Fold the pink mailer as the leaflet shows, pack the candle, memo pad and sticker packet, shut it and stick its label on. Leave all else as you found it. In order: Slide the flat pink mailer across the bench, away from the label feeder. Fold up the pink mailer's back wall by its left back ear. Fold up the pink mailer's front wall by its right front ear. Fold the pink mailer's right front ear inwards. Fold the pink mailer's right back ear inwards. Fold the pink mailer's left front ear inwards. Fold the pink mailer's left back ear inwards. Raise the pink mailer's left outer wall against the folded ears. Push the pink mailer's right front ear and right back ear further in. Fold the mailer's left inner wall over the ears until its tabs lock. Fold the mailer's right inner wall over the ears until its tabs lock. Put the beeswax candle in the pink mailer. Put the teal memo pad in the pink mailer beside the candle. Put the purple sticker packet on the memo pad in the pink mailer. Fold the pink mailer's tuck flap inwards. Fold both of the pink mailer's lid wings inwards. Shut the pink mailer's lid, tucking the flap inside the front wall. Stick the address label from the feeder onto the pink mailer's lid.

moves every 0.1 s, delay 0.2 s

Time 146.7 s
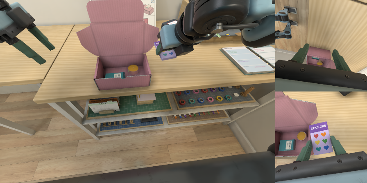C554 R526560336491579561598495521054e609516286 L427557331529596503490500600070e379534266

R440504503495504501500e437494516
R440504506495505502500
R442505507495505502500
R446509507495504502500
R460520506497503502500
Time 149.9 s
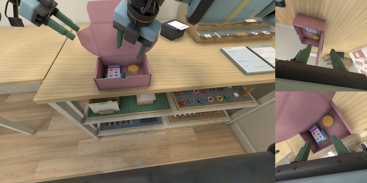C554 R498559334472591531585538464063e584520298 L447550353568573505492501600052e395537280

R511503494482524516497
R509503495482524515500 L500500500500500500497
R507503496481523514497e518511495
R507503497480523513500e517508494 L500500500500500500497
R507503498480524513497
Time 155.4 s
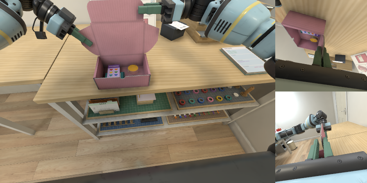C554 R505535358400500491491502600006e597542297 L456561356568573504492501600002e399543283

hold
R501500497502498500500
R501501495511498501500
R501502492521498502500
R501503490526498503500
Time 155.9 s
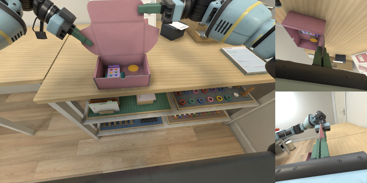C554 R505535359400500492492498600002e598542297 L457561356568573504493501600002e399543282

R501504490527498503500
R502505490527498503500
R502505491527498503500 L499500500499499500500
R502506492527497503500
R501507493528498503500
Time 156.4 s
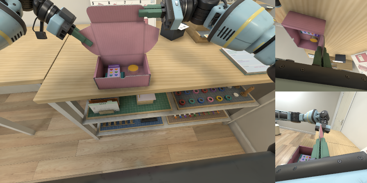C554 R505536354400500493494452588002e601546295 L457561356568573505493500600002e399543282

R502507493528498504500e503509498
R502508494527498503500
R502508494527498503500
R501508495527498503500
R501508496527498503500
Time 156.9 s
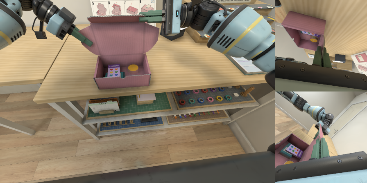C554 R506539351400500492496415553002e604551294 L457561356568573505492500600002e398543282

R501508497528498503500
R501509497528498503500
R501508498528499503500
R501508498527499503500
R501508499527499503500
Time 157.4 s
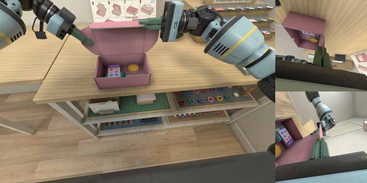C554 R506544350400500492499400505002e603558293 L457561356568573505492500600002e398543282

R501507500528499503500
R500507502528498503500
R500507503528498503500
R500507503528499504500
R500506503528499504500
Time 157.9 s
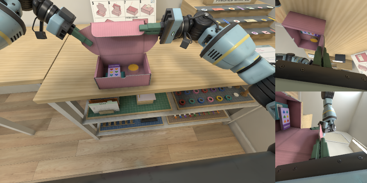C554 R506548351400500492504410456002e601564292 L457561356568573505492500600002e398543282

R500505503524499503500
R501500499503499500500e501497501
R501494495481499498500 L499501500
R502490493471499497500
R502490493468498496524
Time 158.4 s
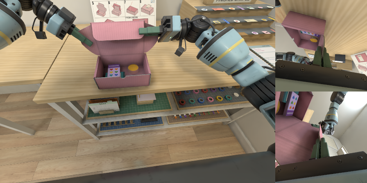C554 R506550352400500492505425435002e599567292 L457561356568573505492500600002e398543282

R502489494466498496500
R504489496466499496500
R519492500474499497500
R537495504484499498504
R546500506499499500500
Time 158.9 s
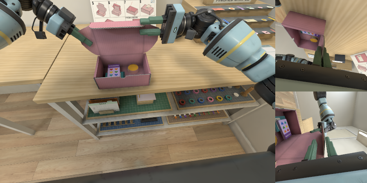C554 R507545349400500491501401490026e603561292 L456561356568573505492501600002e398543282

R545503506512499501504
R536505506519496498500
R524503505523493495500
R512500503527491493500e489482511
R504501503528489491500
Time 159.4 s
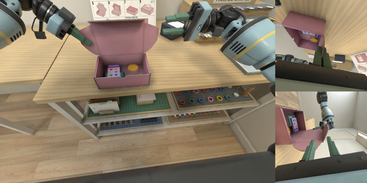C554 R529545351401505487498403478034e610559288 L456561356568573505492501600002e398543282

R501501504529488489500
R501502504529488488500
R502501505529488489500
R503501505529488489500
R503501506530488489500
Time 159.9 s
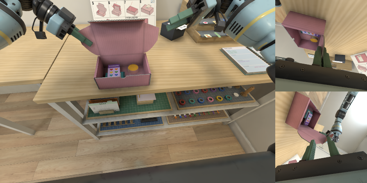C554 R532546353409534476492429430034e602549295 L456561356568573505492501600002e398543282

R503500507530488489500
R503500508529488489500
R501501507527488490500
R496503507523490491500
R491506506518493493500
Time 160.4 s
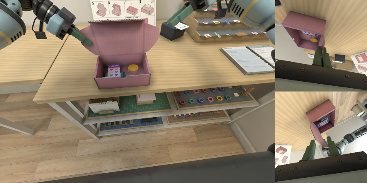C554 R534546357425564484502478403034e597538297 L456561356568573505492501600002e398543282

R483511505510496497500
R479513504503499499500
R485509502
hold
hold
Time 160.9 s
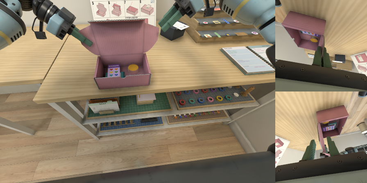C554 R527551360432573492510499401034e593537298 L456561356568573505492501600002e398543282

hold
R492510500
R483519500500501500500
R480522499500502500500
R483519499
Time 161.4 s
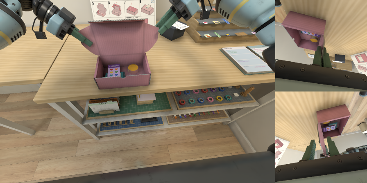C554 R524554360432573493510499400034e592538299 L456561356568573505492501600002e398543282

R487515500501501500500
R490511500500501500466
R494505499
R498502500
hold
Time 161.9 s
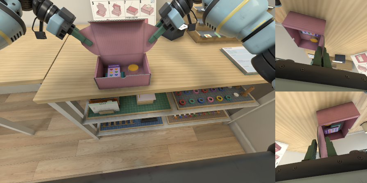C554 R516563360432573494507499400018e591543300 L456561356568573505492501600002e398543282

R500500500501501500500 L500500500500498500500
R500500499501509500500e516499495 L501500499500491500500e487498492
R500500497500518500500 L502501497499482500500
R500500495500521500500 L503501496499478500500
R499500495501522500500 L503501496499478500500
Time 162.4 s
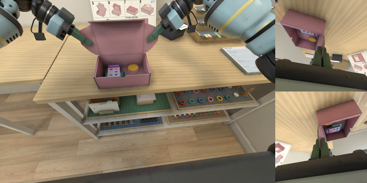C554 R516563360432573501497499400002e593543299 L457561356567573512482500598002e396543281

R498500496500522500500 L504501496499477501500
R498500497500522500500 L504501497499477501500
R497500497500522500500 L505501497499478501500
R497500496500522500500 L505501498499478501500
R496500496500521500500 L506501498499478501500
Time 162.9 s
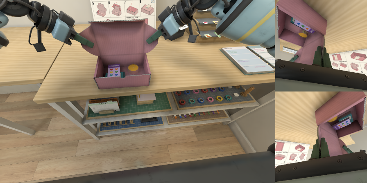C554 R516563357439573529456499410002e605542294 L458561354556573540442500582002e384542272

R495500497500521500500 L506501498499478501500
R494500497500521500500 L506501499499478501500
R494500497500521500500 L506501500499478501500
R493500497500521500500e486488506 L507501500498478501500
R493501497500521500500e481490508 L507501500498479501500
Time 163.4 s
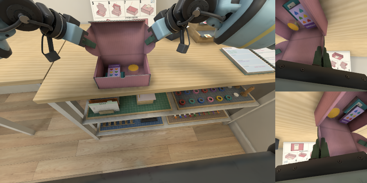C554 R515563355456573552423500436002e606538293 L460561352535572560413501550002e383538271

R493501498500521500500e478493509 L507501500499479501500
R492501498500520500500e476492509 L507501500499479501500
R492501499499520500500e474493509 L508501501498479501500
R492501499499520500500 L508501502498479501500
R491501499500520500500 L508501502499479501500
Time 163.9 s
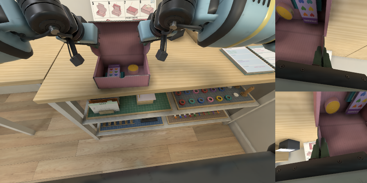C554 R513563354482573566403500474002e597532297 L462561352506573569400501508002e390534277

R491502498501519500500 L508501501500481501500
R493503495506511501500 L507502497506489501500e514496507
R495505492513502502500 L506504494512498502500
R496507491515498502500 L506505492515502503500
R496507492515498502500 L506506493515502503500
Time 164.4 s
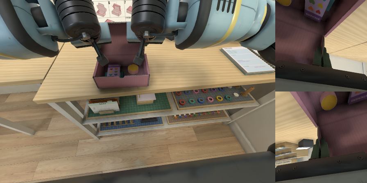C554 R512563353505568573400500507002e584530300 L463561351483567572403502475002e402530283

R496508493515498503500e504506500 L506506493515502503500
R497509493515498503500 L506507493514502504500
R497509493515498503500 L506508494514502504500
R496510494514498503500e497507502 L506508495514502504500
R496509495512497502500e495499501 L506508496512502504500e507500504
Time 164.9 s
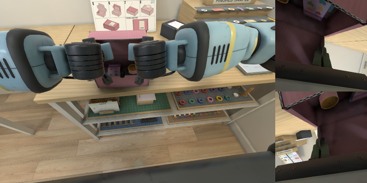C554 R512566349504541591400495506002e586534301 L464564347481541589403508476002e399535282

R495509494511497502500e488483500 L507508496510502504500e514474505
R496508496508497502518e483471499 L506506498508502505500e522457504
R496506498503497501500e489480499 L505504499503502504500e517471503
hold
hold
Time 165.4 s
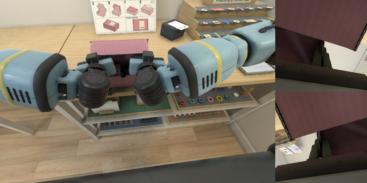C554 R511569346502519598400492503016e581529301 L465567344482519597403511480002e403529284

R499499495e497495499 L500501502
R500496481e490483497
R502493470e487473495
R506490468e491475494
R513487473501501500504e499476493
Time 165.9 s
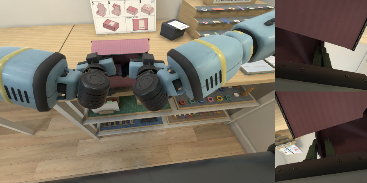C554 R511568340500520598400492502020e578524300 L465567344483519597402510481002e404526283

R523481483e517477490
R527471495500500499506e533478485
R523462505e537475480
R514460510498498498522e535477478
R506466510495494494500e536489481
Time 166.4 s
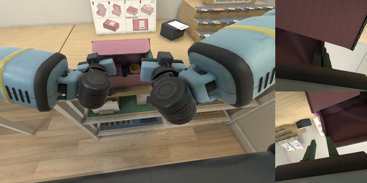C554 R520557331500520598400492502030e584511295 L465567344483519597402510481002e404526284

R500476508492488490500e537501484
R494488506488482485500e535511488
R489496504486479482500e528518494
R488499504485477481500e520520498
R488499503485477481500e512519502
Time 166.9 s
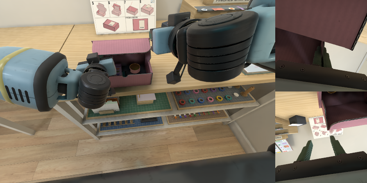C554 R521543335485536592402509480052e603507285 L465567344483519597402510481002e404526284

R489499502485477481500e503512504
R490500502485477480500e495501504
R490499502485476480500
R490498501485476481500
R492499500485477481500
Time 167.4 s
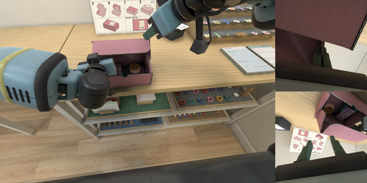C554 R515543337469570565428527436052e607514286 L465567344483519597402510481002e405526284

R493499500485477480500
R493498501485476481500
R494498501485477481500
R495497501485477480500
R493498501486478481500
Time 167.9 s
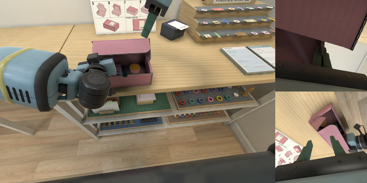C554 R511542337477594526473520406052e593510291 L465567344483519597402510481002e405526284

R490501501489482485500e453493504
R485505500492488489500e460495500
R478509499496494494500
R473513498499498498500
R472516498
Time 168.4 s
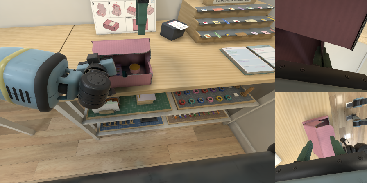C554 R505542337499600500508500400052e568506295 L465567344483519597402510481002e405526284

R476513498
R486507499
hold
hold
hold
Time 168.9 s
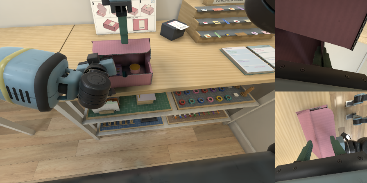C554 R494548336500600500509500400052e556509296 L466567344483519597402510481002e405526284

hold
R502506501
R503511501
R504513502
R503513502
R503513501
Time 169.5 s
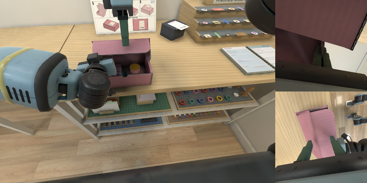C554 R494550336500600500509500400052e558510297 L465567344483519597402510481002e405526284

R503512501 L499501502500499501516
R502509501500499500500
L499499502
hold
L500497499499499499500
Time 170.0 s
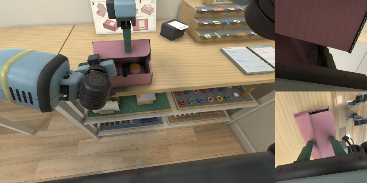C554 R496555337500600500509500400052e561513298 L465568344483518597402509481018e405527284

L502496490e502490499
L505494479e507483499
L506492473e505483498
R500506502 L504491473499501498512e505485497
R500506497 L496494475499500499500e497488495
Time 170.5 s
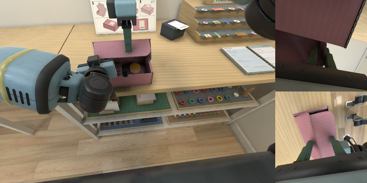C554 R496555336500600499510499400053e560513298 L466567340481518596402508479018e407523284

R501508493 L488491477e488489491
R501512491 L478489479e476490485
R502515493 L472484483
R501518493 L481489490
R501513493500500500519 L493498497
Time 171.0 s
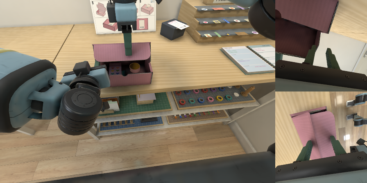C554 R496557334500600500509500400053e563513298 L461562327482519596402508480030e403516280

R501510494
R501507496500500500534
R501506497
R500507497499500499525e500500500
R500507497e500498499
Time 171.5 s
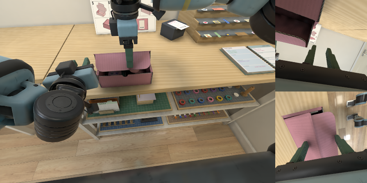C554 R496564331500600500509501400085e566516299 L456559324482519596402509480030e398515276

R500505497e502501500
R501504498e502501500
R500503499500500500491e501501500
R500504502505500501500
R500506505511500501485
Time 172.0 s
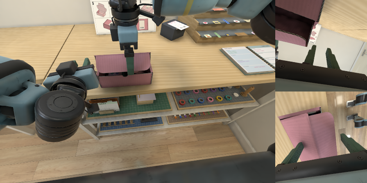C554 R497567329500600500509500400110e567516299 L456559324481519596403509479030e398515276

R500506506513500501500
R499506505513500502500
R499506505514500502500
R500506505514500502489
R499505506513500502500
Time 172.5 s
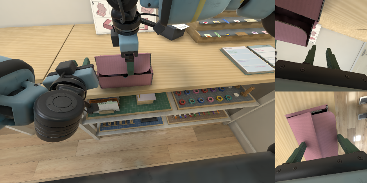C554 R496569331498598519509519402093e570514298 L456559324482519596403509480030e398515276

R499508504511500501490
R500506505507500500490
R500507503501500499490
R500508502494500499490
R501508499488499498496
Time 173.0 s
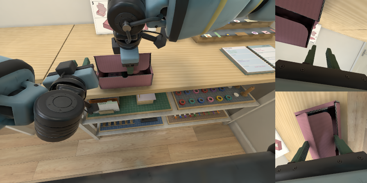C554 R496571334496590543508543410073e573512298 L456559324481519596403509480030e398515276

R501506497485500498500
R501506496484500498500
R501506497484500498500
R500507497485500498514
R500506498490500498500
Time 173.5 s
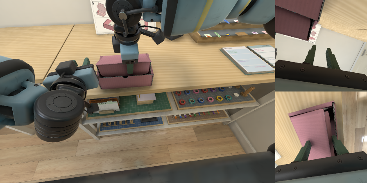C554 R496573334497597526509526404061e571516299 L456559324481519596403509480030e398515276

hold
hold
R500500500
R500494500
R500487500
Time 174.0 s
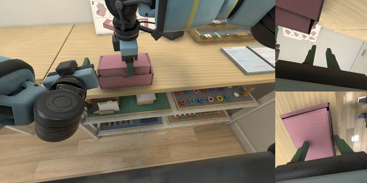C554 R496574333499599513509513401076e569518300 L456559324481519596403509480030e398515276

R500482500e499488496
R500484500499500500460
R499491505496500500460
R499499509493500499460
R499502507495500499464
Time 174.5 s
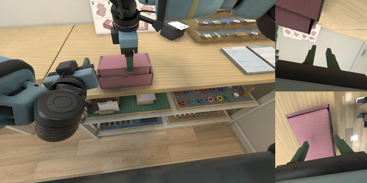C554 R496568333499599512509512401075e568515299 L456559324481519596403509480030e398515276

hold
hold
hold
hold
hold
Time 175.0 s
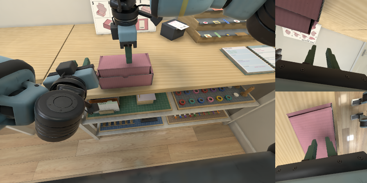C554 R496568335499600505509505401025e565516299 L456559324481519596403509480030e398515276

R501504499
R501513498
R501520497
R501522497
R501517497500501500500
R501509498
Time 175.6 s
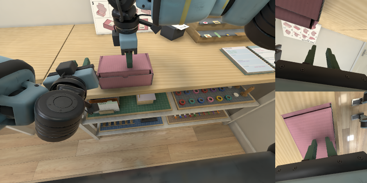C554 R496574334499600505509505401025e566518300 L456559324482519596403509480030e398515276

R501506499
R501508499
R501508499
hold
R500505500
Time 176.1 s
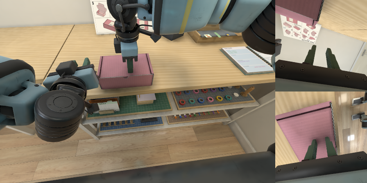C554 R497578334499600505508505400025e567521301 L456559324481519596403509480030e398515276

R500506500
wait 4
R500497500
R500492500
R500487500
R504485498501498500500
R520489493502488498500
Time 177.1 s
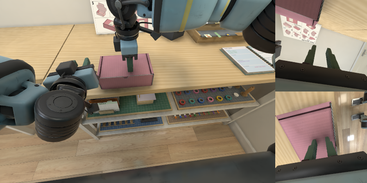C554 R497576333500600505508505400025e567520300 L456559324482519596403509480030e398515276

R538493487503476496500
R546495485503471496500
R546495484503471496500
R546496484503471495500e546498487
R546496485503472495500e545496483
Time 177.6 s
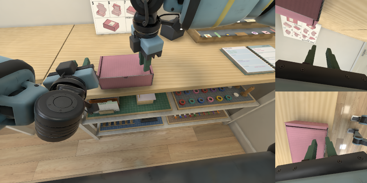C554 R513571327502600510543508410025e581518298 L456559324482519596403509480030e398515276

R546495485503472495500e545500481
R546495484503471495500e545503478
R546495484504471495500
R545496484503471495500
R545495485503471495500
